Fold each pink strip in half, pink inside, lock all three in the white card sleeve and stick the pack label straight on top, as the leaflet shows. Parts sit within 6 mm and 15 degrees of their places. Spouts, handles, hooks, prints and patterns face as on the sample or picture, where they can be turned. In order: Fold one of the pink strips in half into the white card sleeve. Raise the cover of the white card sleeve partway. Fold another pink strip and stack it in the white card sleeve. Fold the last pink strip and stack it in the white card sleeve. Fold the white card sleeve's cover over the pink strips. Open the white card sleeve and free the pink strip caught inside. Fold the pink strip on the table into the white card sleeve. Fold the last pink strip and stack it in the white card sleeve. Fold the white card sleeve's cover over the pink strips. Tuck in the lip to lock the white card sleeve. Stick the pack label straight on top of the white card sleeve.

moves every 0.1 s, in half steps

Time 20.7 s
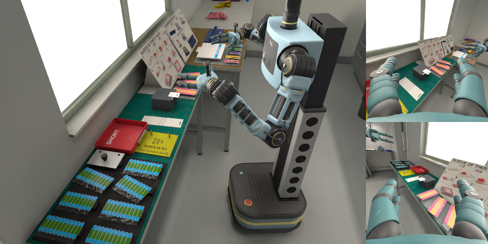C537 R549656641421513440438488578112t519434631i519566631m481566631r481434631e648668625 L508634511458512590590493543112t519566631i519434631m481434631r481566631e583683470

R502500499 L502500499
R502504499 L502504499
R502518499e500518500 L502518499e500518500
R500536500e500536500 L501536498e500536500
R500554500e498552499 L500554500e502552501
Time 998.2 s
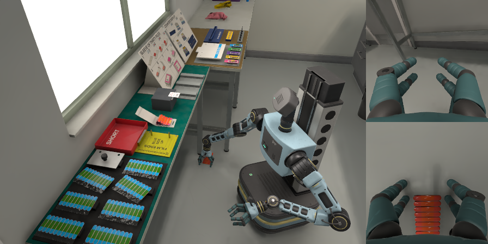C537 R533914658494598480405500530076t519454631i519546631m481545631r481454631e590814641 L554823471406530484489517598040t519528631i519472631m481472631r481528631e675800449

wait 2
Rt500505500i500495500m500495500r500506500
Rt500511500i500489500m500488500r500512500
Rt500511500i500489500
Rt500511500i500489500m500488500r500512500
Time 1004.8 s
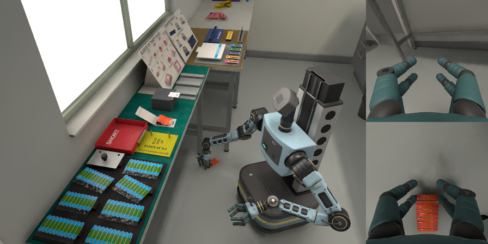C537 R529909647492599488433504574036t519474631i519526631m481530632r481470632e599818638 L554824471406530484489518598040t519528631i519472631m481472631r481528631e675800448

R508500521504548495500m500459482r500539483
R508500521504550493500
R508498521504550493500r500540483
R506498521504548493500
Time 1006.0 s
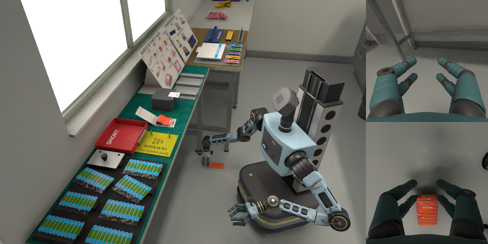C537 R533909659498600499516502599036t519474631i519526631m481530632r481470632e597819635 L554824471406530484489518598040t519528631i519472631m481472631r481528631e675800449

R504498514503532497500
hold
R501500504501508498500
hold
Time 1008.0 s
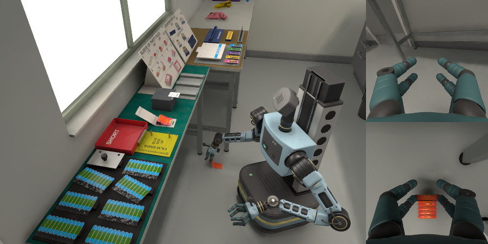C537 R538897659468594506521501598036t519474631i519526631m481530632r481470632e627819633 L554823471406530484489518598040t519528631i519472631m481472631r481528631e675800449

R529428480504476543500
R528426475500472540500
R527426473499468537500
R528426471497466537500
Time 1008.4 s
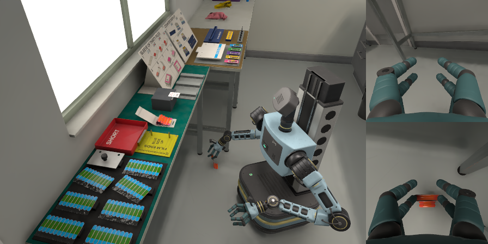C537 R543883654444583501505502600036t519474631i519526631m481530632r481470632e643813633 L554823471406530484489518598040t519528631i519472631m481472631r481528631e675800449

R528426471498466535500
R528426471498466535500e561430533
R528426471498466535500e554446508
R528428471498466535500e547470477
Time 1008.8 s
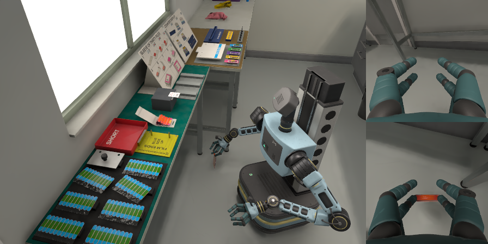C537 R547873650432572489487503599036t519474631i519526631m481530632r481470632e653802638 L554823471406530484489518598040t519528631i519472631m481472631r481528631e675800449

R524438476497472530500e537492455
R518452482499478525500e524508449
R510470488e512512462
R504486493500492508500
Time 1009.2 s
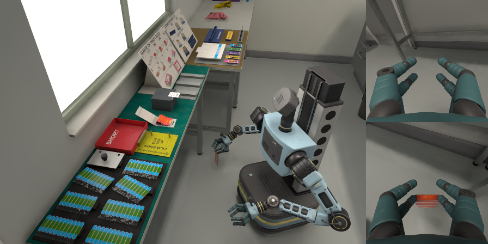C537 R551862645423560477471500596036t519474631i519526631m481530632r481470632e658801631 L554823471406530484489517598040t519528631i519472631m481472631r481528631e675800449

hold
R500498500
hold
hold
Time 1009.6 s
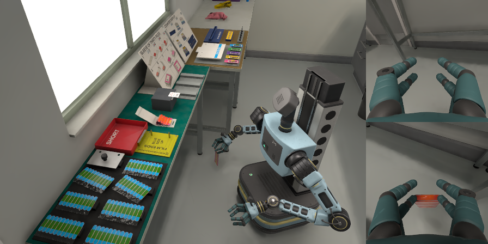C537 R551861645423559476470499595036t519474631i519526631m481530632r481470632e658802630 L554823471406530484489518598040t519528631i519472631m481472631r481528631e675800448

hold
hold
hold
hold
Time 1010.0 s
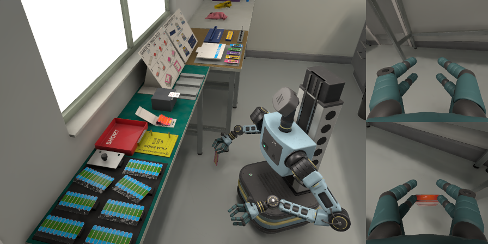C537 R551861645423559476470500595036t519474631i519526631m481530632r481470632e658802630 L554823471406530484489518598040t519528631i519472631m481472631r481528631e675800448

hold
hold
hold
hold
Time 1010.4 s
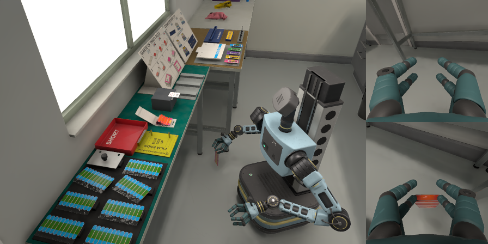C537 R551861645423559476470500595036t519474631i519526631m481530632r481470632e658802630 L554823471406530484489518598040t519528631i519472631m481472631r481528631e675800448

hold
hold
hold
hold
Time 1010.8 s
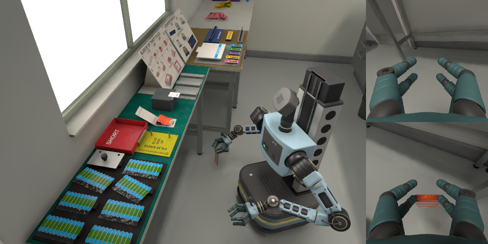C537 R551861645423559476470500595036t519474631i519526631m481530632r481470632e658802630 L554823471406530484489518598040t519528631i519472631m481472631r481528631e675800448

R500496500 L500496500
R500490500e500490500 L500490500e502490501
R500482500e500480500 L500482500e501480502
R500474500e498472499 L500474500e501470502
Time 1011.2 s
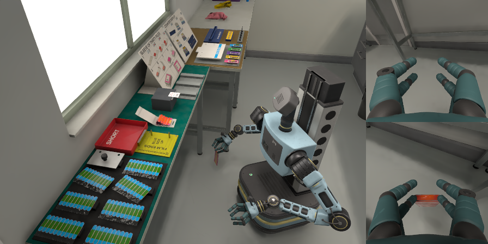C537 R551860645423559476470500595036t519474631i519526631m481530632r481470632e658800630 L554822471406530484489518598040t519528631i519472631m481472631r481528631e675798448

R500466500e498464499 L500466500e500464500
R500458500e500458500 L500456500e500456500
R500448500e500450500 L500448500e500450500
R500442500e502444501 L500442500e501446498
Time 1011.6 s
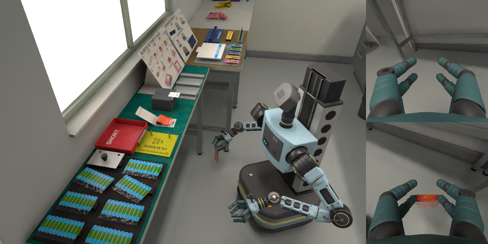C537 R551853645423559476470500595036t519474631i519526631m481530632r481470632e658794630 L554815471406530484489517598040t519528631i519472631m481472631r481528631e675792448

R500434500e504442501 L500436500e499442496
R500436500e502442501 L500438500e499444496
R500440500e502444501 L500440500e499444498
R500446500e500446500 L501444498e500446500
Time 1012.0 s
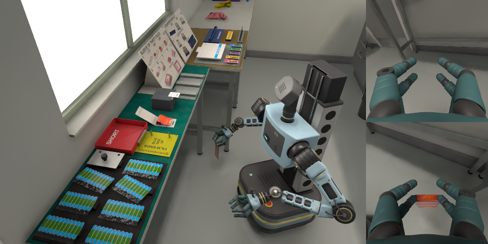C537 R551843645423559476470500595036t519474631i519526631m481530632r481470632e659784630 L554805471406530484489518598040t519528631i519472631m481472631r481528631e675782448

R500448500e500446500 L501446498e500446500
R500446500e500446500 L500448500e500448500
R500446500e500446500 L500446500e500448500
R500448500e500448500 L500448500e499448502
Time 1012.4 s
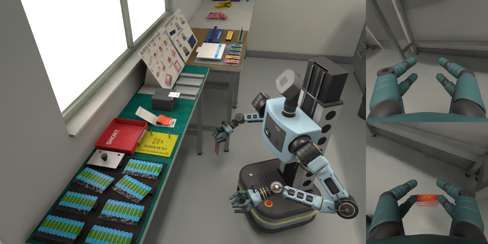C537 R551834645423559476470500595036t519474631i519526631m481530632r481470632e659775630 L554796471406530484489518598040t519528631i519472631m481472631r481528631e675773448

R500446500e500448500 L500446500e500448500
R500448500e500448500 L500448500e500448500
R500448500e500448500 L500448500e500448500
R500450500e500448500 L500450500e499448502
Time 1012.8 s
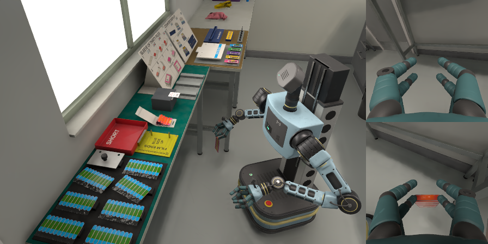C537 R551825645423559476470500595036t519474631i519526631m481530632r481470632e659766630 L554787471406530484489517598040t519528631i519472631m481472631r481528631e675764448

R500450500e498448499 L500450500e499448502
R500446500e500446500 L500446500e500446500
R500446500e500446500 L500446500e500446500
R500446500e500446500 L500446500e500446500
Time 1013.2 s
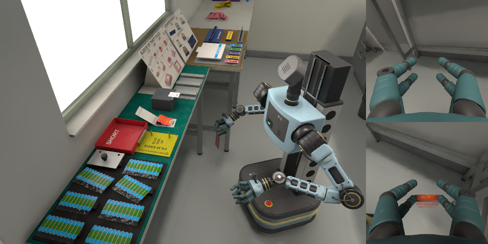C537 R551817645423559476470500595036t519474631i519526631m481530632r481470632e659757630 L554779471406530484489518598040t519528631i519472631m481472631r481528631e675755448

R500448500e500448500 L500448500e499448502
R498448499e500448500 L498448499e499448502
R498444499e500446500 L498446499e500446500
R500446500e500446500 L500446500e500444500
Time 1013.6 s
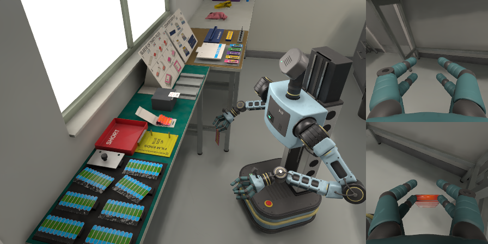C537 R551808645423559476470500595036t519474631i519526631m481530632r481470632e659748630 L554770471406530484489517598040t519528631i519472631m481472631r481528631e675746448

R500444500e500444500 L500444500e500444500
R501446498e501446498 L500446500e502444501
R501444498e500444500 L500444500e500444500
R500442500e500444500 L500444500e500444500
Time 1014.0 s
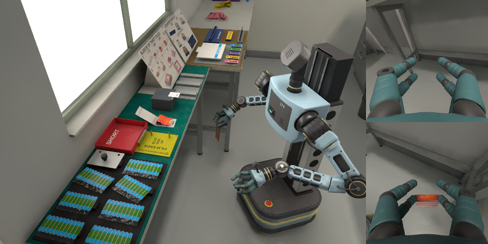C537 R551798645423559476470500595036t519474631i519526631m481530632r481470632e659739630 L554760471406530484489517598040t519528631i519472631m481472631r481528631e675737448

R500442500e500444500 L500442500e500444500
R500442500e500444500 L500442500e500444500
R500444500e500444500 L500444500e500444500
R500446500e500446500 L500446500e500444500
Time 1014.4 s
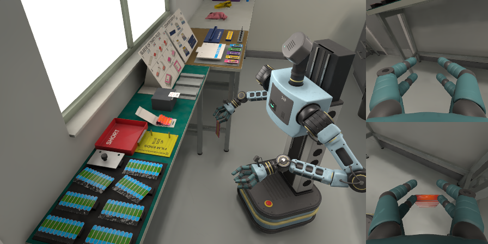C537 R551788645423559476470500595036t519474631i519526631m481530632r481470632e659730630 L554750471406530484489517598040t519528631i519472631m481472631r481528631e675728448

R500448500e500446500 L500448500e501446502
R500448500e500446500 L500446500e502446501
R500446500e500446500 L500446500e500446500
R500444500e500446500 L500444500e500446500
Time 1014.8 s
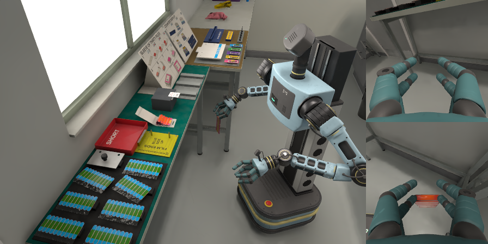C537 R551779645423559476470500595036t519474631i519526631m481530632r481470632e659721630 L554741471406530484489518598040t519528631i519472631m481472631r481528631e675719448

R500444500e500446500 L500444500e500446500
R500446500e500446500 L500446500e500446500
R500446500e500446500 L500448500e500446500
R500450500e500448500 L500450500e499446502
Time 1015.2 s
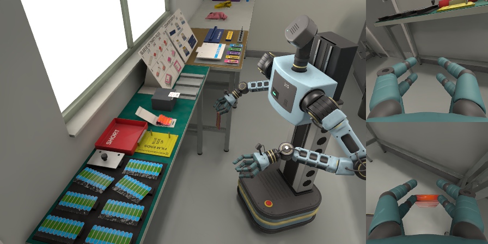C537 R551770645423559476470500595036t519474631i519526631m481530632r481470632e659712630 L554732471406530484489518598040t519528631i519472631m481472631r481528631e675709448

R500454500e498450499 L500454500e501448504
R500460500e496454499 L500460500e502452507
R500468500e496464499 L500468500e501462504
R500476500e498474499 L500478500e501474502
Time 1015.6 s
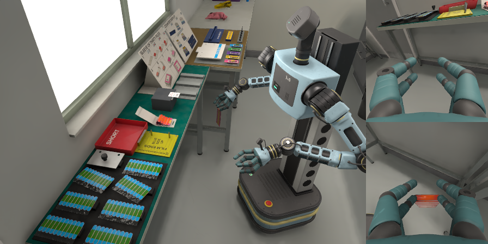C537 R551763645423559476470500595036t519474631i519526631m481530632r481470632e658704630 L554725471406530484489517598040t519528631i519472631m481472631r481528631e675701449

L500486500
hold
hold
hold
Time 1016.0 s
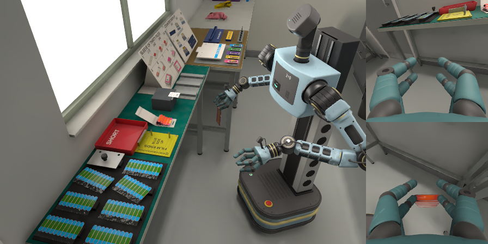C537 R551762645423559476470500595036t519474631i519526631m481530632r481470632e658702629 L554724471406530484489517598040t519528631i519472631m481472631r481528631e675700449

hold
R500494500 L500494500
R500482500e500484500 L500484500e500484500
R500466500e500466500 L500466500e500466500
R500448500e500450500 L498450499e498450499
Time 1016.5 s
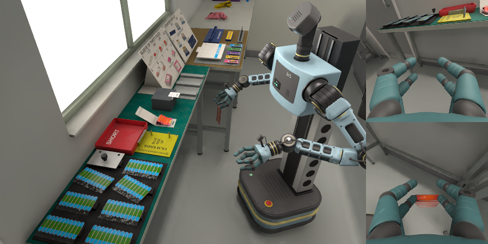C537 R551758645423559476470500595036t519474631i519526631m481530632r481470632e658700630 L554720471406530484489518598040t519528631i519472631m481472631r481528631e675698448

R500436500e502440501 L500436500e499442496
R500434500e504440501 L500434500e499440496
R501438498e501442502 L500438500e499442498
R500444500e500444500 L501444498e500444500
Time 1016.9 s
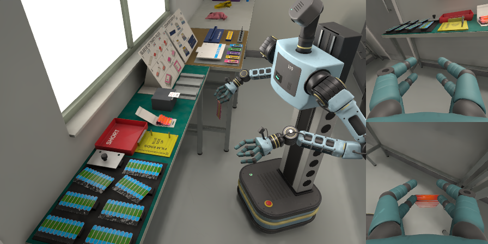C537 R551747645423559476470500595036t519474631i519526631m481530632r481470632e659690630 L554709471406530484489518598040t519528631i519472631m481472631r481528631e675688448

R500446500e500446500 L499444498e500446500
R500448500e500448500 L500446500e500446500
R500452500e498450499 L500452500e501450502
R500464500e496458499 L500466500e502456507
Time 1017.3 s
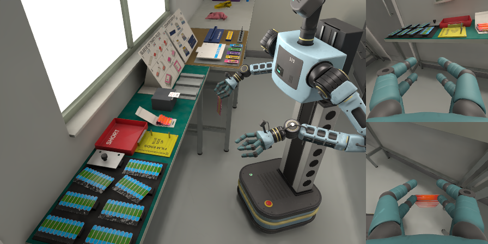C537 R551739645423559476470500595036t519474631i519526631m481530632r481470632e659681630 L554701471406530484489518598040t519528631i519472631m481472631r481528631e675679448

L500482500
hold
hold
hold
B501502499
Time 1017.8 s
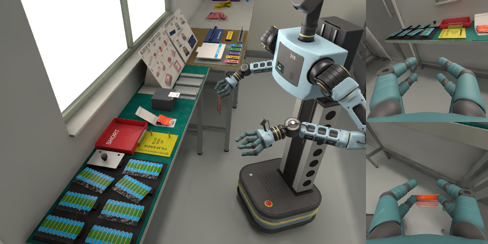C537 R551737645423559476470500595036t519474631i519526631m481530632r481470632e658678629 L554700471406530484489517598040t519528631i519472631m481472631r481528631e675676449

B504509497
R499498498 B509519494
B515530490
B521541487
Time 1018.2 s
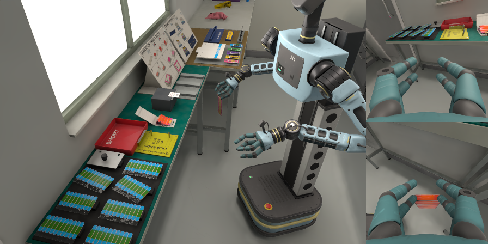C537 R551738639422558477471500596036t519474631i519526631m481530632r481470632e658678621 L551699465406530486491518598040t519528631i519472631m481472631r481528631e672676440

B525549484
B527554483
B529556482
B529557481
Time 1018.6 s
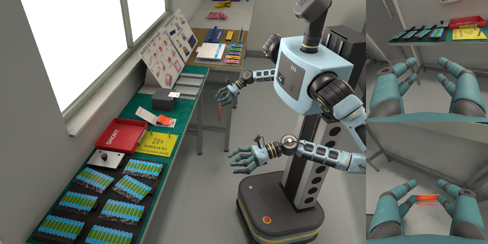C537 R549737618421559481476500597036t519474631i519526631m481530632r481470632e655678596 L541699444405530491496518598040t519528631i519472631m481472631r481528631e660676414

B528555481
B526551483
B523545486
B519537488
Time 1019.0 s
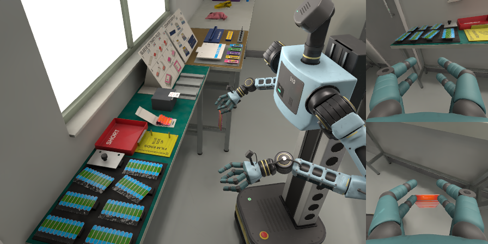C537 R547737598420559485481499598036t519474631i519526631m481530632r481470632e652678571 L529700425405530496501517599040t519528631i519472631m481472631r481528631e647676389

B513526491
B507515495
hold
hold
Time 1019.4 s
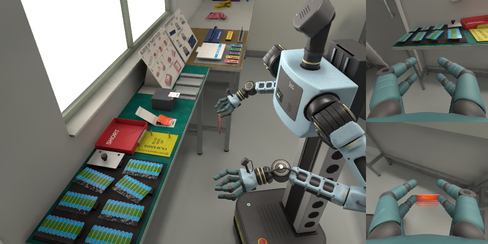C537 R546737591420559487483499599036t519474631i519526631m481530632r481470632e650678562 L525700419405530497503517598040t519528631i519472631m481472631r481528631e642676380

hold
hold
hold
hold
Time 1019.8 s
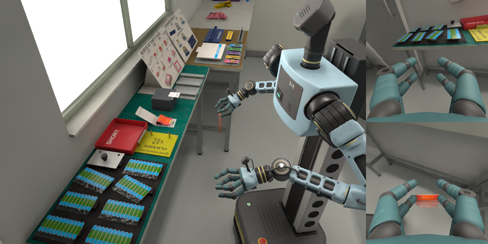C537 R546737592420559486483500599036t519474631i519526631m481530632r481470632e651678562 L526699419405530497503517598040t519528631i519472631m481472631r481528631e643676381

hold
hold
R498484508e498504493
R497466516e496510486
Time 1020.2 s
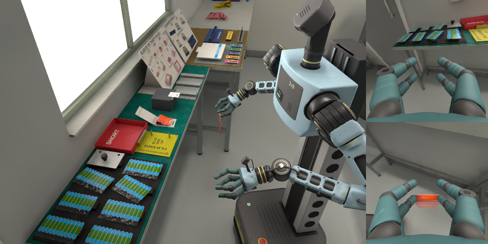C537 R546737592420559486483500599036t519474631i519526631m481530632r481470632e650678562 L526699419405530497503518598040t519528631i519472631m481472631r481528631e643676381

R493442529499502502500e493516483
R492424539e492514491
R490412545499504504500e487516496
R491408550e487510509
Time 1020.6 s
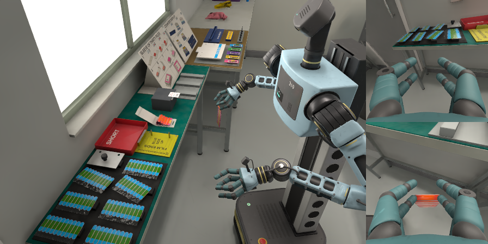C537 R545725598420558487484500599036t519474631i519526631m481530632r481470632e649680560 L526699419405530497503517598040t519528631i519472631m481472631r481528631e642676381

R491406550501504504500
R491404550
R490404547501502504500e484504531
R489406549499504504500e477508533
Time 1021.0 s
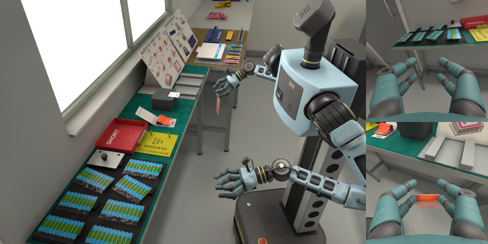C537 R544712605419557488485499599036t519474631i519526631m481530632r481470632e648680565 L526699419405530497503518598040t519528631i519472631m481472631r481528631e643676381

R489404549499504504500
R489404549501504504500
R491404550501504504500
R490406547
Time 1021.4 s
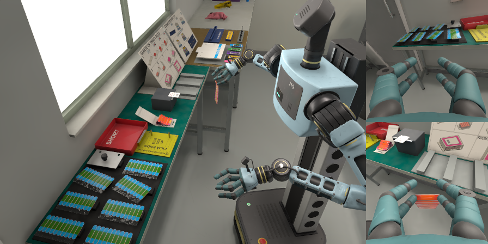C537 R542694615417555490487500599036t519474631i519526631m481530632r481470632e644679572 L526699419405530497503518598040t519528631i519472631m481472631r481528631e643676381

R490406547499502504500
R487406548499502504500
R480410546501504504500
R468416545501504504500
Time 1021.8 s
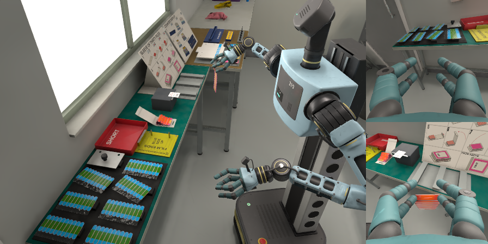C537 R540678623416554490489500599036t519474631i519526631m481530632r481470632e641675582 L526699419405530497503518598040t519528631i519472631m481472631r481528631e643676381

R450430539500504506500
R437446535500504506500
R427464526501504504500
R421478520501506504500
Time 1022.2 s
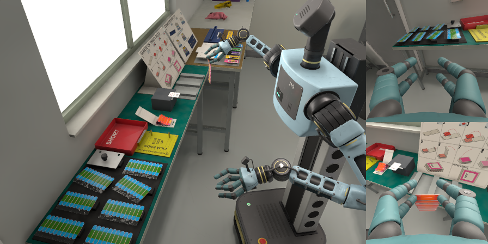C537 R530668629415551492490500600036t519474631i519526631m481530632r481470632e633672592 L526699419405530497503518598040t519528631i519472631m481472631r481528631e643676381

R419490513e456478541
R417496510501504504500
R416500508501504504500
R416500508501504504500
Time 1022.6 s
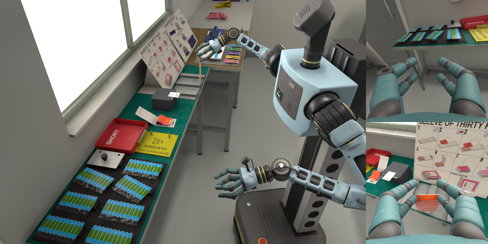C537 R516667632414550493492500600036t519474631i519526631m481530632r481470632e625668599 L526699419405530497503518598040t519528631i519472631m481472631r481528631e643676381

R418500508
R418500508499504504500
R418502508
R420502509501504504500e448470526
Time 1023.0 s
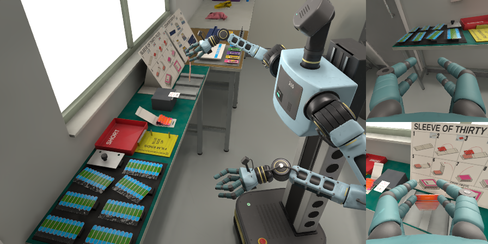C537 R502667634413548494494501600036t519474631i519526631m481530632r481470632e615664605 L526699420405530497503518598040t519528631i519472631m481472631r481528631e643676381

R433500507
R448500505501504502500
R470500501
hold
